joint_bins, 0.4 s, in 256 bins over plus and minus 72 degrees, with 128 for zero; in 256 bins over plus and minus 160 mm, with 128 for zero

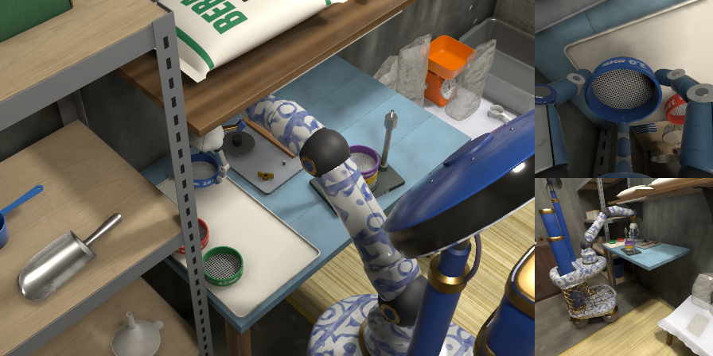R joints 3 38 0 62 10 76 -134, 641 16 830, 8 17 -98, -63 77 8, 85, tips 0 -52 147, 44 24 147, -44 24 147. Torso joints 299. Base. Camera -276 771 2091, 46 -49 -74, -74 -68 0

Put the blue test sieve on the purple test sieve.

129 118 126 148 129 118 134 126 128 128 128 128 128 128 128 128 128 128 128 128 128
